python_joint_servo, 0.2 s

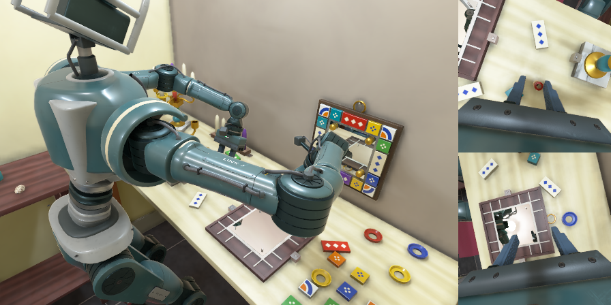R joints 90 77 -100 101 -68 71 -71, 417 -333 152, 0 42 -91, 100 0 0, 67. L joints 84 6 -104 71 112 -82 68, 412 -20 87, -41 -5 -91, -13 99 1, 37. Torso joints 404. Base. Camera -180 -712 707, 57 63 -53, 75 -66 1
right.servo_j([1.565, 1.337, -1.745, 1.766, -1.193, 1.233, -1.242])
right.gripper.move(0.067)
left.servo_j([1.461, 0.109, -1.819, 1.232, 1.958, -1.440, 1.188])
left.gripper.move(0.037)
torso.move(0.404)
base.move(0.000, 0.000, 0.000)

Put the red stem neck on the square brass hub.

right.servo_j([1.564, 1.337, -1.746, 1.766, -1.193, 1.232, -1.243])
left.servo_j([1.448, 0.106, -1.823, 1.192, 1.943, -1.489, 1.044])
